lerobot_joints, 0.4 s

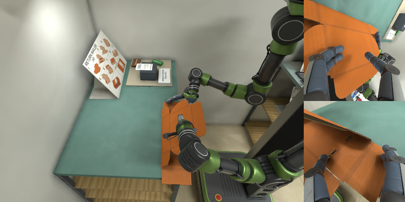R joints 20 -9 110 65 -105 24, 492 -163 879, 69 50 -53, 62 -79 6, 126, tips 0 -76 144, 12 74 147, -12 74 146. L joints 4 9 114 78 -96 129, 491 59 1001, -1 -60 -80, 17 -79 59, 51, tips 0 34 145, 12 -33 147, -12 -35 147. Torso joints 607. Base. Camera 590 497 1646, 5 -69 -73, -100 -5 -2
{"right_j1.pos": 20.0, "right_j2.pos": -9.2, "right_j3.pos": 110.2, "right_j4.pos": 65.4, "right_j5.pos": -105.2, "right_j6.pos": 24.0, "right_grip.pos": 100, "right_thumb_x.pos": 0.0, "right_thumb_y.pos": -75.5, "right_thumb_z.pos": 144.5, "right_index_x.pos": 11.5, "right_index_y.pos": 74.2, "right_index_z.pos": 146.8, "right_middle_x.pos": -11.5, "right_middle_y.pos": 74.3, "right_middle_z.pos": 146.4, "left_j1.pos": 4.1, "left_j2.pos": 8.7, "left_j3.pos": 114.2, "left_j4.pos": 77.8, "left_j5.pos": -95.6, "left_j6.pos": 128.9, "left_grip.pos": 41, "left_thumb_x.pos": 0.0, "left_thumb_y.pos": 34.3, "left_thumb_z.pos": 145.3, "left_index_x.pos": 11.5, "left_index_y.pos": -32.9, "left_index_z.pos": 146.8, "left_middle_x.pos": -11.5, "left_middle_y.pos": -35.4, "left_middle_z.pos": 146.8, "t1.pos": 606.6, "forward.pos": 0.0, "left.pos": 0.0, "turn_left.pos": 0.0}

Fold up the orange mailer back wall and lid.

{"right_j1.pos": 19.9, "right_j2.pos": -8.9, "right_j3.pos": 109.4, "right_j4.pos": 64.9, "right_j5.pos": -105.3, "right_j6.pos": 24.3, "right_grip.pos": 100, "right_thumb_x.pos": 0.0, "right_thumb_y.pos": -74.9, "right_thumb_z.pos": 146.0, "right_index_x.pos": 11.5, "right_index_y.pos": 73.6, "right_index_z.pos": 146.7, "right_middle_x.pos": -11.5, "right_middle_y.pos": 71.2, "right_middle_z.pos": 147.6, "left_j1.pos": 5.6, "left_j2.pos": 22.0, "left_j3.pos": 108.6, "left_j4.pos": 84.6, "left_j5.pos": -93.3, "left_j6.pos": 137.2, "left_grip.pos": 42, "left_thumb_x.pos": 0.0, "left_thumb_y.pos": 34.6, "left_thumb_z.pos": 145.3, "left_index_x.pos": 11.5, "left_index_y.pos": -32.6, "left_index_z.pos": 146.7, "left_middle_x.pos": -11.5, "left_middle_y.pos": -36.7, "left_middle_z.pos": 147.0, "t1.pos": 606.1, "forward.pos": -0.2, "left.pos": 0.0, "turn_left.pos": 0.0}
